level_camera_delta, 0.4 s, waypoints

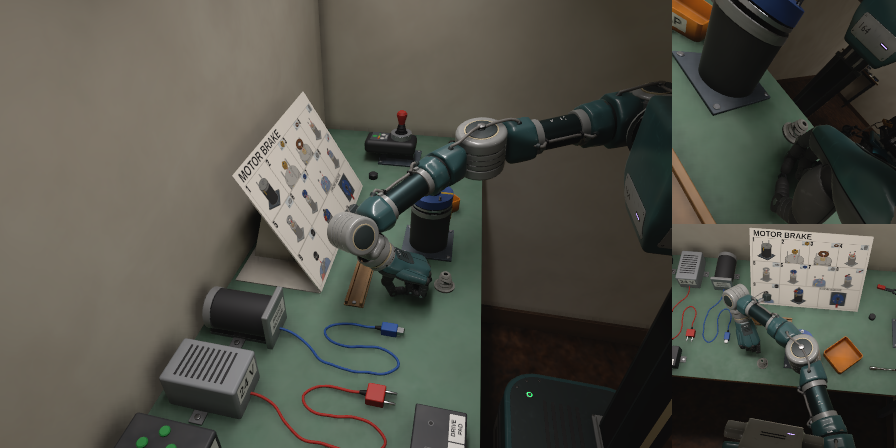R 120 684 677, 6 100 1, 99 -6 16, 0, tips 18 34 106, 19 55 108, 7 43 68, -9 40 60, -21 40 55. Base. Camera 682, -2 59 80, 100 4 0

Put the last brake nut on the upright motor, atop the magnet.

R500479501500500500501t500504499i501496498m500501497r499501497l500501499 B500500500
